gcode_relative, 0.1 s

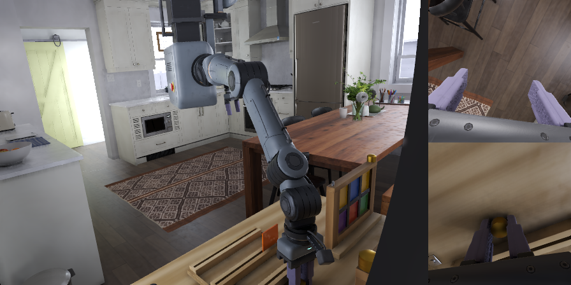R 35 -849 16, 0 0 -100, -99 -17 0, 25. L 347 388 219, 10 -9 -99, -79 -61 -2, 94. Base. Camera -281 -1336 520, 26 93 -26, 95 -29 -8

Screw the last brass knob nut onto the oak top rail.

T1 G91 G1 X-0.2 Y-0.2 Z0.8 A0.0 B0.0 C0.0 S0.2
